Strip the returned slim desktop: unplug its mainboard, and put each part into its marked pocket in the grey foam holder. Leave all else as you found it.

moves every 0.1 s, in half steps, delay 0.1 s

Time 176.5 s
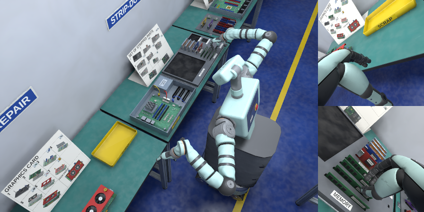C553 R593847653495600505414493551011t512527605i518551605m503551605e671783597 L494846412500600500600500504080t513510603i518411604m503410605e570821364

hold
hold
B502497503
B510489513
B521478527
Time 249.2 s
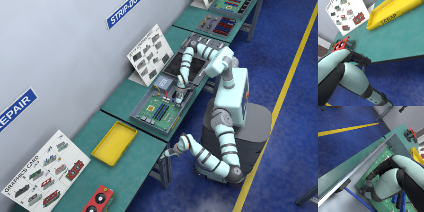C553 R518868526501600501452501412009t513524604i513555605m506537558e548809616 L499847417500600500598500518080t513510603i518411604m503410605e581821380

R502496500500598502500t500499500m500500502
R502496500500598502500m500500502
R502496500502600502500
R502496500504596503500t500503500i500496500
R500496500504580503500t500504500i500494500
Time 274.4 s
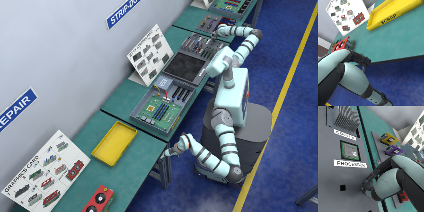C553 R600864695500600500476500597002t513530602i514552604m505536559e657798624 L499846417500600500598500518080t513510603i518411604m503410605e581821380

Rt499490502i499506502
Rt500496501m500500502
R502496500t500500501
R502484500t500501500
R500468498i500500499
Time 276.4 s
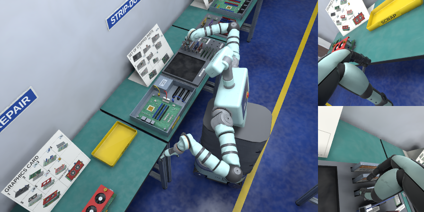C553 R538848663500600500477500597011t512523604i513556606m505537562e621793641 L499846417500600500598500518080t513510603i518411604m503410605e581821380

R416496432
R421496429e403496495
R424498423
R427496418
R431496417
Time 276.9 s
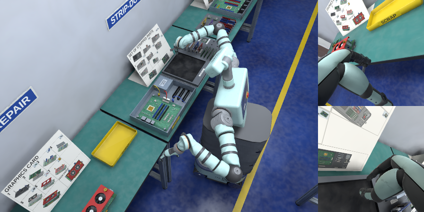C553 R515848643501600500477500597011t512523604i513556606m505537562e595793641 L499846417500600500598500518080t513510603i518411604m503410605e581821380

R436496412
R439498408
R441498408
R445498407
R450496404
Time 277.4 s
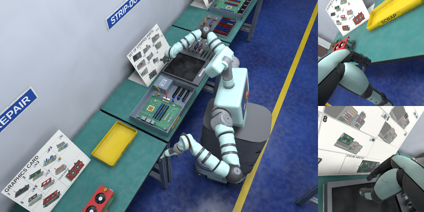C553 R497848618501600500477500597011t512523604i513556606m505537562e570792631 L498846417500600500598500518080t513510603i518411604m503410605e581821380

R452496403
R455496401
R459498400
R463498399500500502500
R463496399
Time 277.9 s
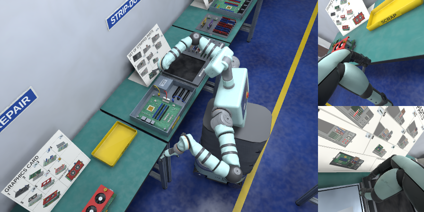C553 R484848590501600500477500597011t512523604i513556606m505537562e550789613 L498847417500600500598500518080t513510603i518411604m503410605e581821380

R466496397
R468498398
R470504398
R472514405500500502500e465536409
R479540431e473548431
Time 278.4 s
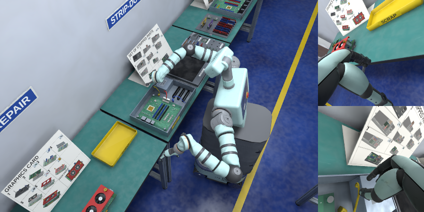C553 R474849561501600500478500597011t512523604i513556606m505537562e537790587 L498847417500600500598500518080t513510603i518411604m503410605e581821380

R488562459
R495554483
R500536498
R504516503
hold
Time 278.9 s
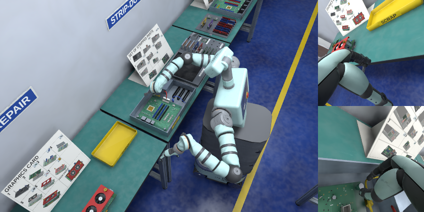C553 R471862553500600500478500597011t512523604i513557606m505537562e533800576 L498847417500600500598500518080t513510603i518411604m503410605e581821380

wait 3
Ri499499499
R504498503
hold
R504496503i500499500
hold
hold
Ri500501500
R504500501
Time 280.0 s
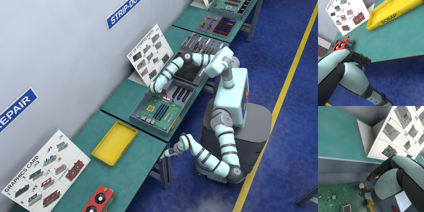C553 R471862553500600500478500597010t512523604i512555605m505537562e533801577 L498847417500600500598500518080t513510603i518411604m503410605e581821380

R504506501
R504514503
R504518503
R504518501i500499500
R502516498
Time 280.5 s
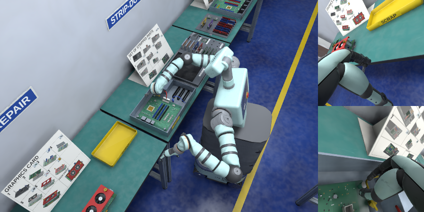C553 R472865553500600500478500597012t512523604i512558605m505537562e533802577 L499847417500600500598500518080t513510603i518411604m503410605e581821380

R502512498
Ri501495500
Ri501494500
Rt500502500i501496499
Rt500504500i501497499
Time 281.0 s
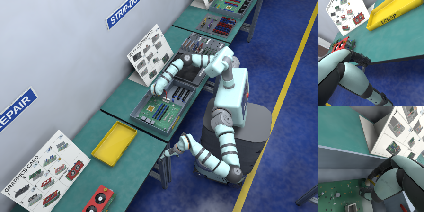C553 R472868554500600501478499597013t512523604i512560606m505537562e533804576 L499846417500600500598500518080t513510603i518411604m503410605e581821380

Ri501498499
Rt500503500
Rt500503500i501498500
Rt500503500i501498500
Rt500503500
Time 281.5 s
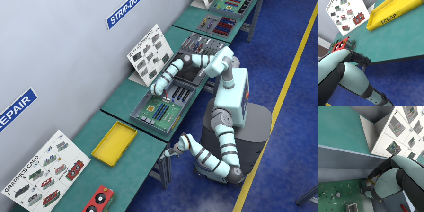C553 R472868553500600500478500597009t513527604i512562606m505537562e533804576 L499847417500600500598500518080t513510603i518411604m503410605e581821380

Rt500503500
Rt500502499i501494499
Rt501506498i502489498m500500498
Rt501510497i502486497m500500497
Ri502487497
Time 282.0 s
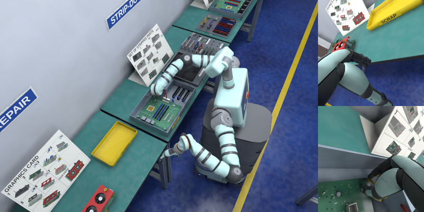C553 R472868553500600500478500597007t513529604i512561605m505537562e533804576 L499847417500600500598500518080t513510603i518411604m503410605e581821380

Rt501509497m500500497
hold
Rm500500497
hold
Rm500500497
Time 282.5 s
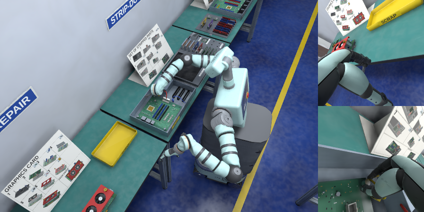C553 R472868553500600501478499597005t513530604i512558605m505537558e533804576 L499846417500600500598500518080t513510603i518411604m503410605e581821380

hold
Rm500500498
Rm500500498
hold
Rm500501498
Rm500501499
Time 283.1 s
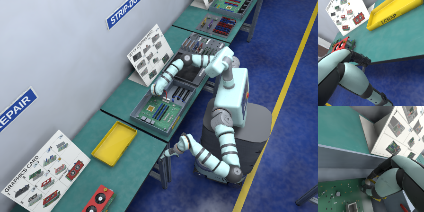C553 R472868553500600501478499597004t513530604i512558605m505537554e533804576 L499846417500600500598500518080t513510603i518411604m503410605e581821380

hold
hold
hold
hold
hold
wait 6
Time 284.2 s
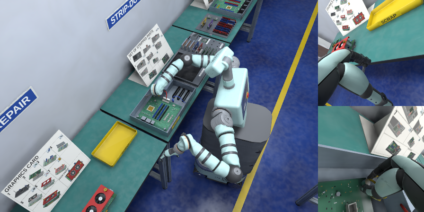C553 R472868553500600501478499597005t513530604i512558605m505538553e533804576 L499846417500600500598500518080t513510603i518411604m503410605e581821380

hold
hold
hold
hold
hold
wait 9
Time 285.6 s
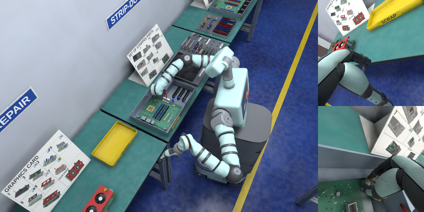C553 R472868553500600501478499597005t513530604i512558605m505538553e533804576 L499846417500600500598500518080t513510603i518411604m503410605e581821380

hold
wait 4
R500500502498484500500
R498500502498464500500
R498502500498436500500
R500502500498412500500
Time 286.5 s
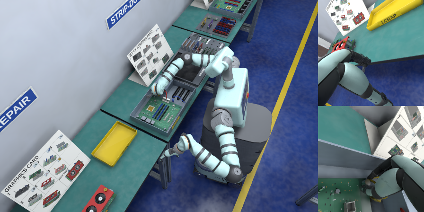C553 R472868553500600501465500594005t513530604i512558605m505538553e533804580 L499846417500600500598500518080t513510603i518411604m503410605e581821380

R498502500498400500500i502489498
R496504497498396500500t500509497
R498502498496398499500
R500502498496398499500
R501502496498396502500t501509497
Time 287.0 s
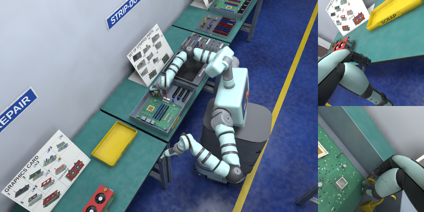C553 R472868554501600501405501532003t512530604i513554604m505538552e540810603 L499846417500600500598500518080t513510603i518411604m503410605e581821380

R501502494498396502500
R501502494498396500500
R502502492498396500500
R504500491496398499500
R503498495496402499500
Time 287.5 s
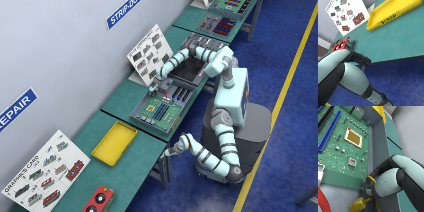C553 R471868554500600502420501440002t513531603i513553604m505538552e546818614 L498846417500600500598500518080t513510603i518411604m503410605e581821380

R501498496498424502500i501494498
R501498496498454502500
R503498496498490500500t500506498i500498499m500500502
R502498498500524500500t499498500i500502501m500499505
R500498500500560500500t499493501i499505502m500498507
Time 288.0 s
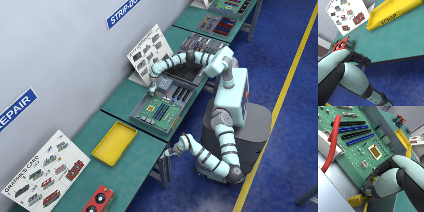C553 R472868553500600500463500407002t514530604i513551604m505538553e543825608 L499846417500600500598500518080t513510603i518411604m503410605e581821380

R502498500500584500500t499493501i499505502m500499507
R504498501500592500500t500494501
R504496501500594502500t500497500i500501500m500501503
R502496500500594502500t500499500m500500502
R502496500498596502500
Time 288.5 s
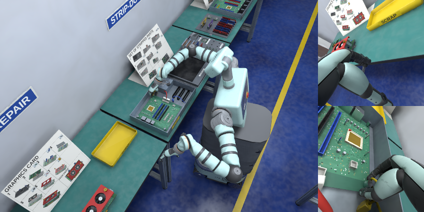C553 R472868553501600501410501456012t513522605i513557606m505536561e546815614 L499846417500600500598500518080t513510603i518411604m503410605e581821380

R502496500500596502500e471468451
R502496500502596500500
R502494500502596500500
R502496500502596500500
R502496500502596500500
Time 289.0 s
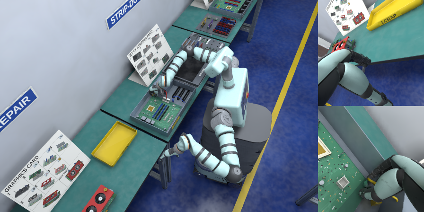C553 R471868553500600499410500544012t512522605i513557605m505536562e539807601 L498847417500600500598500518080t513510603i518411604m503410605e581821380

R502496500502592500500t500504500i500497500
R504494501500578498500t500506500i500495500
R504494499500560498500t500506500i500495500
R504496499502540500500t500506500i500494500
R504496501500524500500t500505500i500493500
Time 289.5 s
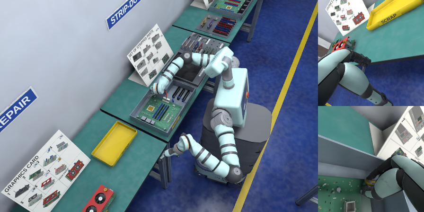C553 R471868553500600500466500594005t513527605i513554606m505536562e533804580 L498847417500600500598500518080t513510603i518411604m503410605e581821380

R504496501500512500500t500502500i501492500
Rt500506498i501492498
Rt501512497i502487496m500500498
Rt501516495i503483494m500500497
hold
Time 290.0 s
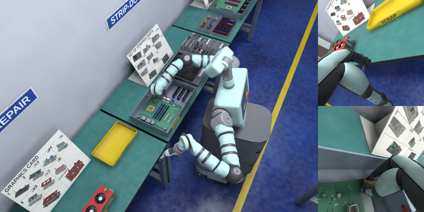C553 R471868553500600500478500597002t513529605i513551607m505536562e533804576 L499846417500600500598500518080t513510603i518411604m503410605e581821380

Rm500500497
R502498498500490500500m500500497
R502498498500476500500
R502498500498450498500m500500497
R502500500498420498500
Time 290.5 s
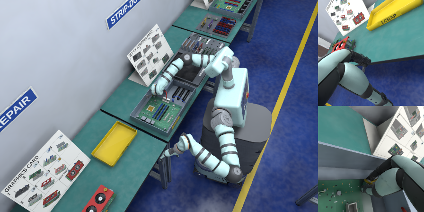C553 R471868553500600501469499595001t513530605i513551607m505537558e533804579 L499847417500600500598500518080t513510603i518411604m503410605e581821380

R504500501500404500500m500500497e520512590
R504498501498398500500
R502498498498398500500m500500498
R502498498498398500500m500501498
R502498498498398500500e535530566
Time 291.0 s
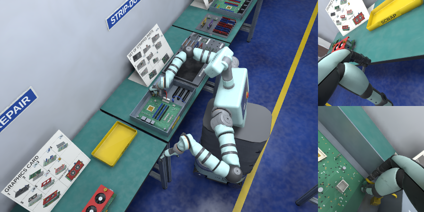C553 R471868553501600501408500538001t513530605i513551606m506537554e539807602 L499846417500600500598500518080t513510603i518411604m503410605e581821380

R502500498498398500500
R504498501498398502500
R502498500498400502500
R502498502498400500500
R502498502498398500500
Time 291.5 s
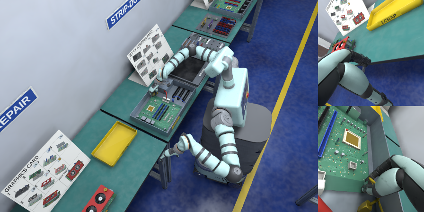C553 R472868553500600501416501446001t512530605i513550606m506538553e546816614 L499846417500600500598500518080t513510603i518411604m503410605e581821380

R502498500498414500500
R502498498498442502500
R502498498500476500500t501512496i502488496m500500501
R502498498500512500500t500504498i501496498m500500502
R502498500502546500500t499496499i499505499m500499506
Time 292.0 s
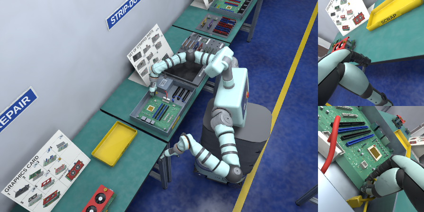C553 R471868553500600499465499406001t513529605i514549606m506538553e543824608 L498846417500600500598500518080t513510603i518411604m503410605e581821380

R504498501502576498500t500494499i499508499m500499508
R504498501500592500500i499508500
R504498501500594502500t500496500m500500504
R504496501500594500500i500501500
R502496500500594500500t500499500
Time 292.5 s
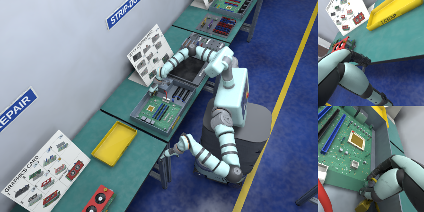C553 R472868553500600500413500450011t513523604i513557605m506536561e546814614 L499847417500600500598500518080t513510603i518411604m503410605e581821380

R502496500500594502500
R502496502502596502500t500501500e467470440
R502496502502596500500
R502494500502596500500
R502494500502596500500
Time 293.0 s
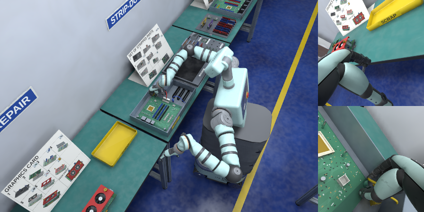C553 R471868553500600499407500537011t513522604i513556605m506537562e539805602 L498847417500600500598500518080t513510603i518411604m503410605e581821380

R502496500502596498500
R504496501502584498500t500504500i500496500
R504496501502568498500
R504496501502548498500t500504500i500496500
R504496499502530500500t500504500i500495500
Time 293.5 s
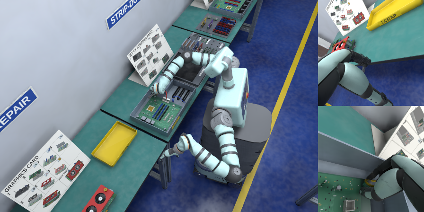C553 R471868553500600500463500593007t513525604i513554605m506537562e533802580 L498847417500600500598500518080t513510603i518411604m503410605e581821380

R504496499500516500500t500504500i501494500
Rt500504500i501494500
Rt500501500i501496499
Rt500506498i501491497
Rt501510497i502486496m500500498
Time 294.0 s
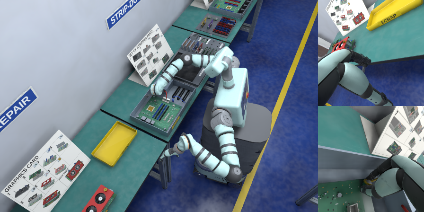C553 R471868553500600500477500597003t513529605i513553607m506537562e533803575 L499846417500600500598500518080t513510603i518411604m503410605e581821380

R504498501500490500500t501512496i502484495m500500497
R504498501500476500500
R504498501500450500500m500500497
R504498501498420498500
R504498501498404498500m500500497e520510590
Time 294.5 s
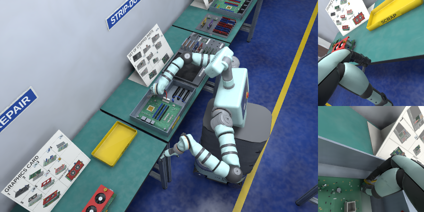C553 R471868553500600501458499591001t514530604i513551606m506537559e533802581 L498847417500600500598500518080t513510603i518411604m503410605e581821380

R504498499498400500500
R502498498498398500500m500500497
R502498498498398500500
R504498499498398502500m500500498e533530568
R504498501498400502500m500500498
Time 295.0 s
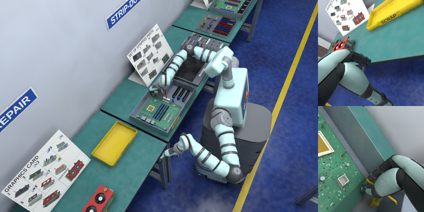C553 R471868553501600501402501519001t514530604i513551606m506537555e541808605 L499846417500600500598500518080t513510603i518411604m503410605e581821380

R504498501498400500500m500501498
R502498500498398500500
R502498502500398500500
R502498500500400500500
R502498500498416502500
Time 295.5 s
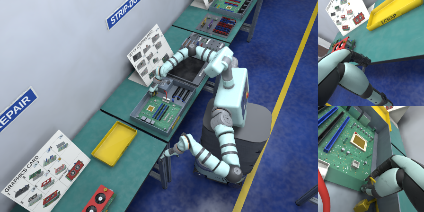C553 R472868553500600501428501430001t514530604i513550606m506538553e545817613 L499846417500600500598500518080t513510603i518411604m503410605e581821380

R502498500498440502500
R504498499500476500500t500510497i502490497m500500501
R504498499502512500500t499503499i501498499m500499504
R502498500502546500500t499496500i500505500m499499507
R502498502502576500500t499494500i499507500m499499508
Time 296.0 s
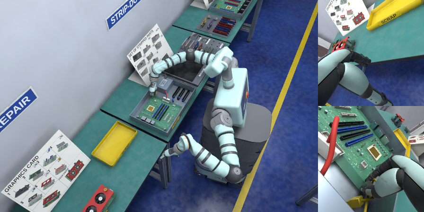C553 R472868553500600499460499408002t514528605i514549606m506537554e543823609 L498847417500600500598500518080t513510603i518411604m503410605e581821380

R504498501502592500500t500494500i499507500
R504496501500594500500t500496500
R504496501500594500500i500502500m500500501
R502496500500594502500
R502496500500596502500
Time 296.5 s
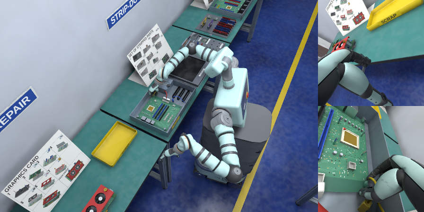C553 R472868553501600500406501466011t513522605i513556605m505536562e545810613 L499847417500600500598500518080t513510603i518411604m503410605e581821380

R502496500500596502500
R502496502502596500500e466470426
R502496502502596498500i499499500
R502494500502596500500
R504496501504596501500t500501500i499498500
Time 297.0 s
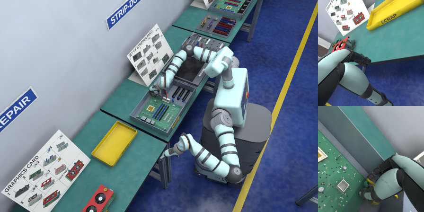C553 R471868553500600499415501553012t513522605i513557606m505536562e538802597 L498847417500600500598500518080t513510603i518411604m503410605e581821380

R504496501502584498500t500505500i501494500
R504494499502568498500i501493500
R504496499502548500500t500505500i501493500
R504496499500530500500t500505500i501491499
R506496499500516498500t500505500i500496499
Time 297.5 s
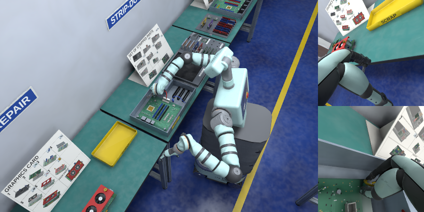C553 R471868553499600500471500596006t513526605i513554607m505536562e533801577 L498847417500600500598500518080t513510603i518411604m503410605e581821380

Rt500501499i501493498
Rt500506498i501487497m500500499
Rt500510497i502483495m500500497
Rt501512496i503481494
Rm500500497
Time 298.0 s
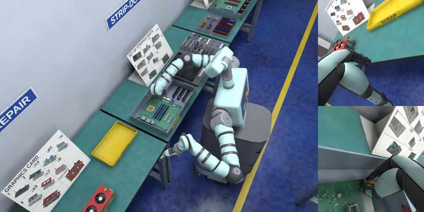C553 R471868553500600500478500597003t513529604i513552607m505537561e533801575 L498847417500600500598500518080t513510603i518411604m503410605e581821380

R504496499500494500500m500500497
R504494499500480500500
R504494499498458500500m500500497
R504496499498428498500
R504496499500406498500m500500498
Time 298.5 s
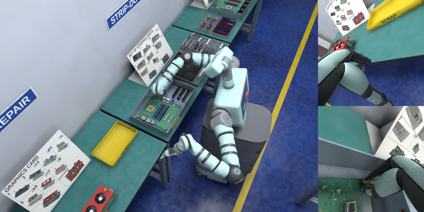C553 R471868553500600500462500593002t513530604i514552607m505537557e533800579 L498847417500600500598500518080t513510603i518411604m503410605e581821380

R504496499498400500500m500500498
R503496496498400500500m500500498e529524590
R503496495498398500500m500501498
R503496495498398500500
R504498493498398500500t499510497
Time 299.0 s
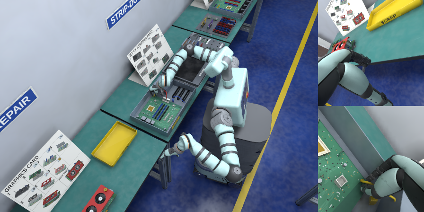C553 R472868554500600501403500525002t515530604i513552607m505537554e540804604 L498846417500600500598500518080t513510603i518411604m503410605e581821380

R504498491498396498500
R503496495498398498500
R504496499496400499500
R504496501496398499500
R502496500498408500500
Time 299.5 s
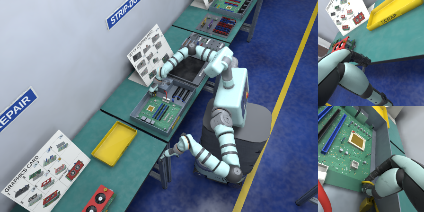C553 R472868553500600501424501435001t512529604i514549606m505538553e546815614 L499847417500600500598500518080t513510603i518411604m503410605e582821380

R502498500498432502500
R502498500498466502500i501488495
R504498501500502500500t499505498i500495498m500499502
R504498501502536500500t499498499i499504499m500499503
R502496502502568500500t499495500i499509500m500500506e515460528
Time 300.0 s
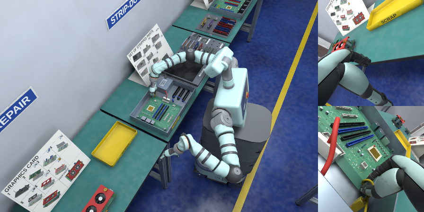C553 R472868553500600499462499407001t513528605i514547606m505537553e543822609 L498847417500600500598500518080t513510603i518411604m503410605e581821380

R502496502502588500500t500494500i499509500m500500505
R504496501500594500500i499507500m500500503
R504496501498594500500t500498500i500502500m500500502
R502496500500594502500m500500502
R502496500500596502500
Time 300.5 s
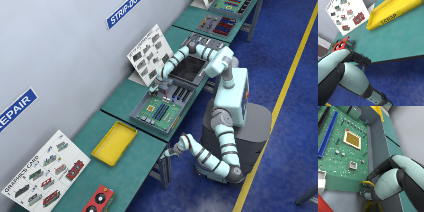C553 R472868553501600500408501461012t513522604i513557605m505537559e545808613 L499847417500600500598500518080t513510603i518411604m503410605e581821380

R502496500500596502500m500500502
R502496500502596500500
R502496500502596500500e466474416
R502496500502596500500m500500501
R502496500502596498500
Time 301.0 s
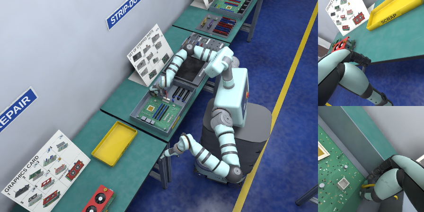C553 R472868553500600499413500549012t512522604i513557605m505537562e538800597 L498847417500600500598500518080t513510603i518411604m503410605e581821380

R504496501502588498500t501504500i500495500
R504496501502574498500t501505500
R504496499502556498500i500494500
R504496499500534500500t500505500i500493500
R504496501500518500500t500505500i501491499
